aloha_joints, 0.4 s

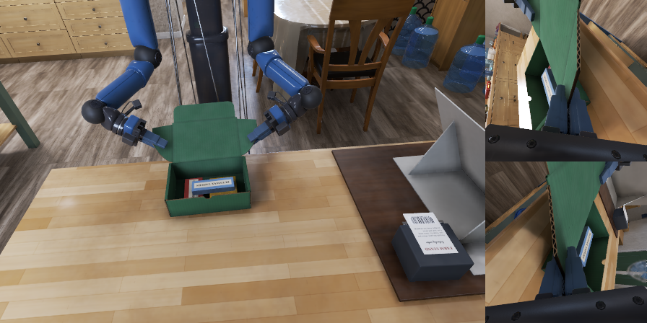R joints 22 -6 95 59 -97 8, 413 -146 114, 19 84 -51, 34 43 84, 7. L joints 24 -9 96 61 -95 7, 406 148 111, 25 -84 -47, -36 37 -86, 7. Torso joints 771. Base. Camera 1165 101 705, -74 1 -67, 5 100 -4
[0.421, -0.156, 1.670, 1.069, -1.660, 0.130, 0.07, 0.386, -0.113, 1.663, 1.033, -1.700, 0.138, 0.07, 0.771, 0.000, 0.000, 0.000]

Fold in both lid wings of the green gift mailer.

[0.191, -0.139, 1.922, 0.685, -1.714, 0.269, 0.00, 0.171, -0.101, 1.894, 0.669, -1.741, 0.234, 0.00, 0.771, 0.000, 0.000, 0.000]
